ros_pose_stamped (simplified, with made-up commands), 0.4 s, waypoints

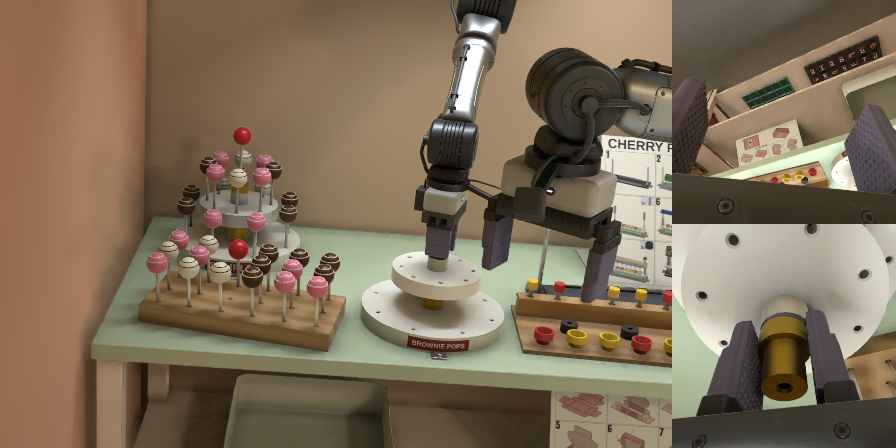R 53 -295 137, 0 0 -100, 95 30 0, 31. L 560 100 366, 0 0 -100, 0 -100 0, 94. Base. Camera 1417 456 724, -77 -54 -34, -60 80 8
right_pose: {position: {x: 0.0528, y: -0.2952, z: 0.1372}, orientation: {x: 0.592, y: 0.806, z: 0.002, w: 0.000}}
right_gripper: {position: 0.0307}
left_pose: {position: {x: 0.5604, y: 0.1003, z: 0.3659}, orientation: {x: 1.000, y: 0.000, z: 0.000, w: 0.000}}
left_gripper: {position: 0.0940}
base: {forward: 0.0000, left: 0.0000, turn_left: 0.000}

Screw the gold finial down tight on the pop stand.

right_pose: {position: {x: 0.0544, y: -0.2940, z: 0.1372}, orientation: {x: 0.880, y: 0.475, z: 0.002, w: 0.002}}
right_gripper: {position: 0.0209}
left_pose: {position: {x: 0.5607, y: 0.1003, z: 0.3658}, orientation: {x: 1.000, y: 0.000, z: 0.000, w: 0.000}}
base: {forward: 0.0002, left: -0.0002, turn_left: 0.001}
